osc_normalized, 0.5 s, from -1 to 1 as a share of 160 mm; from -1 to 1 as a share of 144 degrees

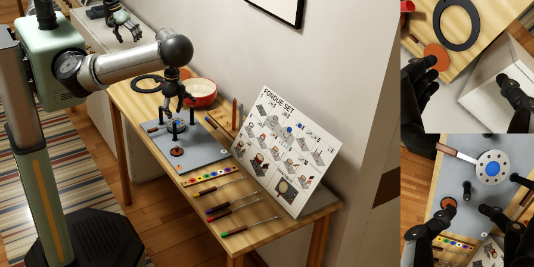R 421 -196 151, 0 0 -100, 91 41 0, 33, tips 0 -26 146, 23 102 129, 0 25 148, -23 102 130. L 491 422 203, 24 -24 -94, -53 78 -33, 88, tips 0 54 145, 23 -52 147, 0 -52 147, -23 -52 147. Base. Camera -223 -1559 1135, 39 71 -59, 87 -49 -1

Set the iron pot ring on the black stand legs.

[0.000, 0.000, 0.000, 0.000, 0.000, 0.000, -0.99, 0.000, -0.231, -0.022, 0.000, 0.000, 0.000, 0.000, 0.240, -0.020, 0.000, 0.000, 0.000, 0.000, 0.000, 0.000, 0.000, 0.000, 0.000, -0.41, 0.000, 0.000, 0.000, 0.000, 0.000, 0.000, 0.000, 0.000, 0.000, 0.000, 0.000, 0.000, 0.000, 0.000, 0.000]
